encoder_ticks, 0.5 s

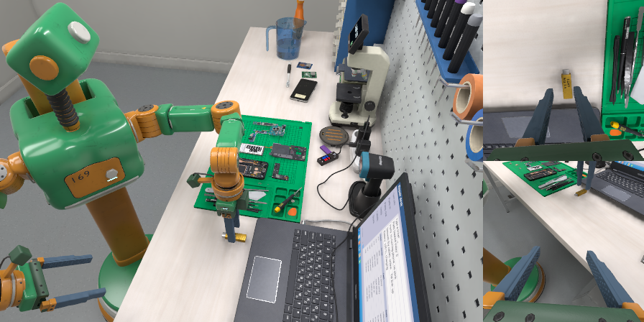R joints 56 53 -34 99 -63 87 -48, 357 -89 832, -4 80 -60, 100 2 -4, 80. L joints 105 50 -90 87 -83 99 -98, 409 232 801, 7 0 -100, -70 71 -5, 34. Torso joints 585. Camera 833 9 1514, -61 36 -70, 54 84 -3
2687,2646,1657,3171,1328,3040,1505,80,3244,2620,1027,3038,1100,3171,935,34,585

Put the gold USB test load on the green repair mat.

2686,2646,1657,3171,1328,3040,1504,80,3223,2621,1021,3017,1099,3162,913,34,585
